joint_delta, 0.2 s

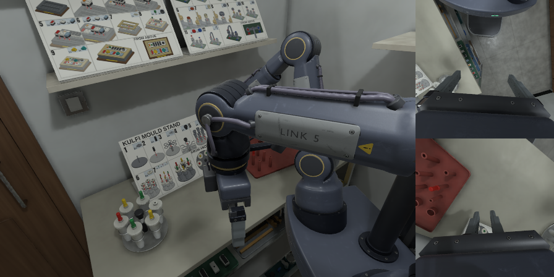R joints 44 6 -2 113 -18 47 -6, 278 -475 161, 1 0 -100, 48 87 0, 24. L joints -41 20 0 85 -15 88 43, 377 24 376, 0 0 -100, 0 100 0, 110. Torso joints 586. Base. Camera 424 317 727, -5 -86 -51, -99 11 -9

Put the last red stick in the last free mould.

R583500451495549472342500 B500500500
